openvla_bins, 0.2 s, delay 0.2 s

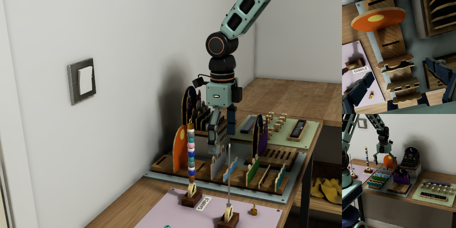R 144 83 1189, 4 95 32, 43 -31 85, 138. Camera 561, -3 -95 -32

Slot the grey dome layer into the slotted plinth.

128 133 129 128 128 128 255
